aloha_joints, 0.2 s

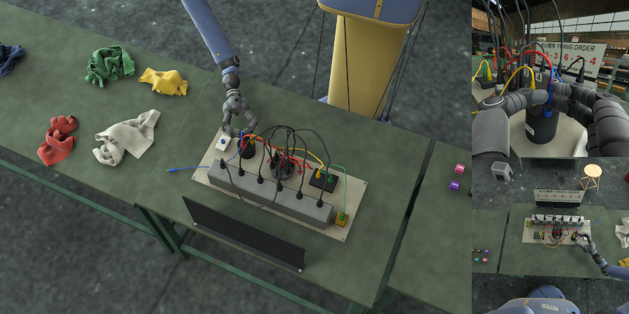R joints 43 65 -110 105 55 6 144, 665 -304 976, 83 56 -3, 56 -83 6, 4, tips 0 -15 159, 15 12 160, -15 12 160. Torso joints 934. Base. Camera 1499 219 2623, -39 -27 -88, -41 91 -9
[0.754, 1.131, -1.923, 1.837, 0.956, 0.108, 2.519, 0.03, 0.000, -0.015, 0.159, 0.015, 0.012, 0.160, -0.015, 0.012, 0.160, 0.934, 0.000, 0.000, 0.000]

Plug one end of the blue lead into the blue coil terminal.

[0.750, 1.129, -1.922, 1.834, 0.959, 0.109, 2.518, 0.00, 0.000, -0.006, 0.154, 0.015, 0.005, 0.156, -0.015, 0.003, 0.155, 0.934, 0.000, 0.000, 0.000]
